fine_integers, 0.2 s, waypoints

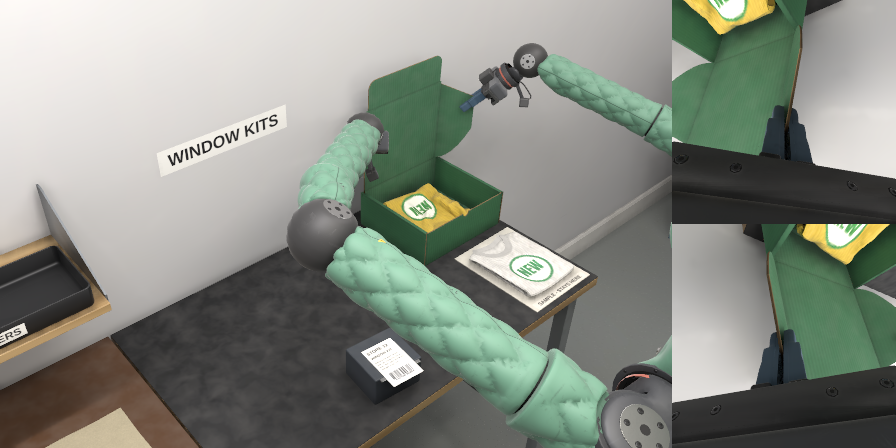R 1008 -422 274, 54 51 -67, -69 73 0, 2. L 1005 -62 275, 56 -50 -66, 67 75 0, 2. Base. Camera -202 983 1223, 63 -50 -59, -63 -78 -2
100789,-42229,27438,-8601,21650,3832,242,100473,-6201,27547,8261,21657,-3765,249,0,0,0

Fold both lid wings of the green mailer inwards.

100265,-41950,27312,-7503,22038,3441,0,100082,-6618,27283,7081,22175,-3343,0,2,1,2
